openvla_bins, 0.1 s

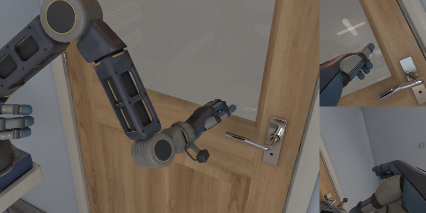R -211 2 503, 66 -6 75, 75 15 -65, 81, tips 13 -10 103, 18 89 104, 3 90 105, -11 90 102. L 159 52 896, 75 31 59, -24 95 -21, 0, tips 54 -80 67, 20 -68 88, 4 -71 93, -11 -66 89. Camera 1611, -1 -84 -55

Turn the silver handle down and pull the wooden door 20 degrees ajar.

128 128 128 128 128 128 255 128 128 128 128 128 128 128 128 128 128 128 128 130 131 128 132 129 128 0 128 128 128 128 128 128 128 128 128 128 128 128
